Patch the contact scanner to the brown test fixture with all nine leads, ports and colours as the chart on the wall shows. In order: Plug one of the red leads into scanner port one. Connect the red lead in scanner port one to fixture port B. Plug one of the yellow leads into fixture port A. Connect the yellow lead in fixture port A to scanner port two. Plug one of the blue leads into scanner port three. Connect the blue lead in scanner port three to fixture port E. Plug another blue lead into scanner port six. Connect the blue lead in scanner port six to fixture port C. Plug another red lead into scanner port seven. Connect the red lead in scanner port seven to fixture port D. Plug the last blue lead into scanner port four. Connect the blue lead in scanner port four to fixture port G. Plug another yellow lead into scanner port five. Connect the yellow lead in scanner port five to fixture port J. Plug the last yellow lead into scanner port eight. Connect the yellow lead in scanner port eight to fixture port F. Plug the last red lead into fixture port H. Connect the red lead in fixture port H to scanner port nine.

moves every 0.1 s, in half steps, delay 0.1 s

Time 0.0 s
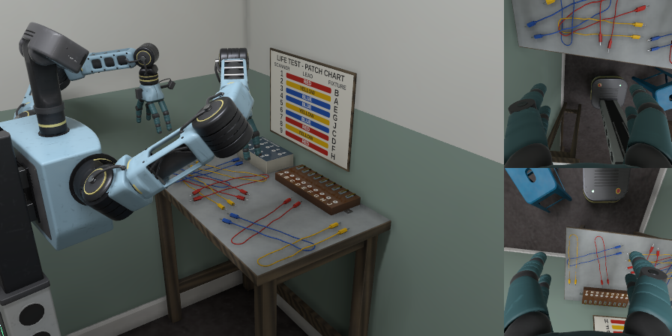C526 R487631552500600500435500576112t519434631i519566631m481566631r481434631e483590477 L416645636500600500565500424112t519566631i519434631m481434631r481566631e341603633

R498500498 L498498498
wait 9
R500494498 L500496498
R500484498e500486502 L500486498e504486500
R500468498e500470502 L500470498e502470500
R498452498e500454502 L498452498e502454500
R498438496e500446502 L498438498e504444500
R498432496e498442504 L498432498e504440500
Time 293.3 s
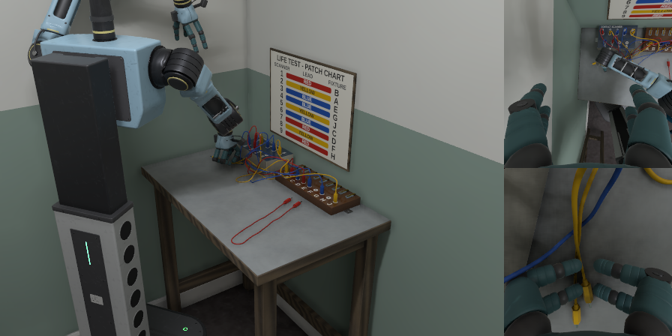C526 R472717705505600497446500416013t519486609i519514609m481514609r481485609e474640633 L444592696509596527559517421112t519566631i519434631m481434631r481566631e365531661

hold
R498486498t500500499
R496476498
R498468500500496500500
R498468500500490500500
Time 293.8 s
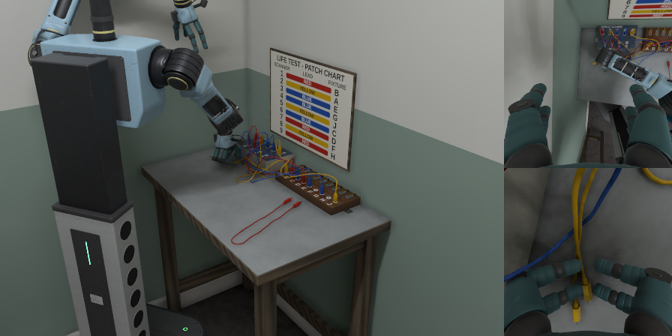C526 R471715705505600497446500416012t519486609i519514609m481514609r481485609e475640633 L444592696509596527559517421112t519566631i519434631m481434631r481566631e365531661

R500478502500484500500
R500490502500482500500
R500506500500486500500
R500516500
R498522498
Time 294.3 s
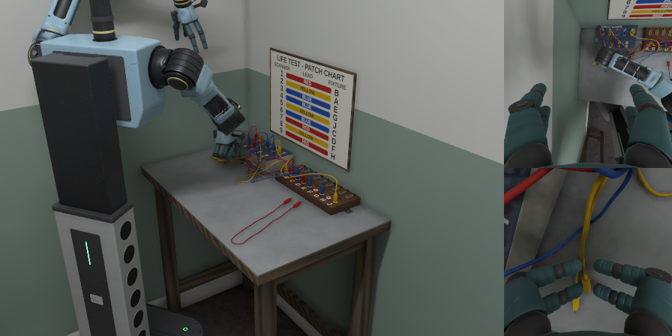C526 R472712706505600498454500411012t519486608i519514609m481514609r481485609e477640632 L444591696509596527559517421112t519566631i519434631m481434631r481566631e365531661

R498522498
R498520498
R498514498
R498508498
hold
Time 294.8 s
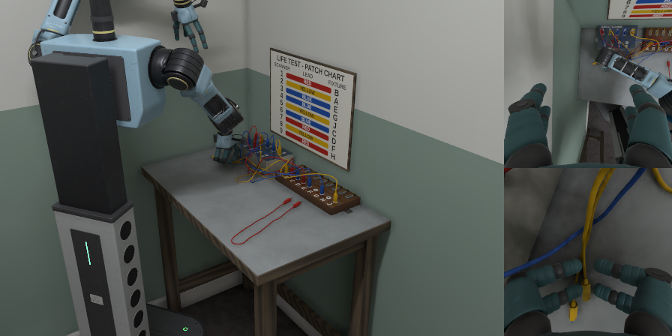C526 R472716706505600498455500411012t519486608i519514609m481514609r481485609e475640633 L444591696509596527559517421112t519566631i519434631m481434631r481566631e365531661

hold
hold
Rt500504500i500495500m500495500r500505500
hold
Rt500504501m500495500r500505500
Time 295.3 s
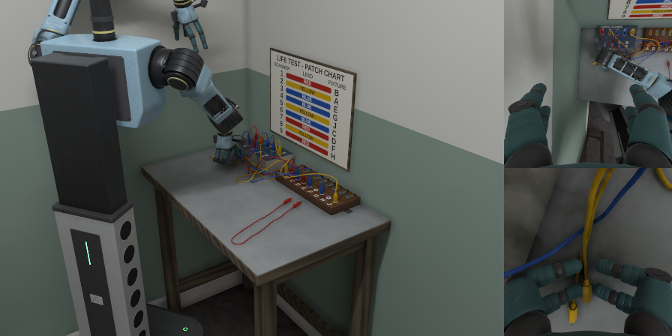C526 R472717706505600498455500411011t519486608i519513609m481513609r481486609e475640633 L444592696509596527559517421112t519566631i519434631m481434631r481566631e365531661

Rt500504501i500495500m500495500r500505500
Rt500504501i500495501m500501500r500499500
Rt500505500m500501500r500499500
Rt500505499i500495500r500499499
Rt500506499i500494499
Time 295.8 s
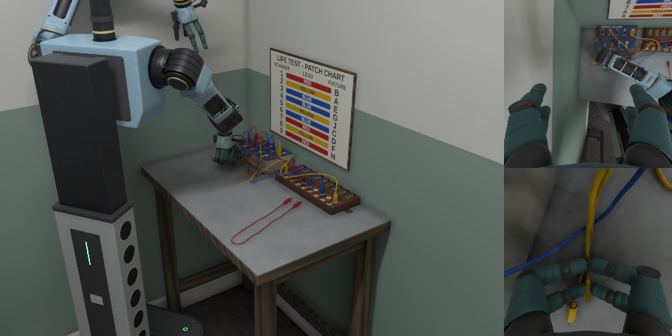C526 R472717706505600498455500411000t519492610i519507610m481511610r481489610e475640633 L444591696509596527559517421112t519566631i519434631m481434631r481566631e365531661

Rt500506499
Rt500503497i500495496m500496498r500504498
Rt500505495i500493494m500494497r500506497
hold
Ri500493495
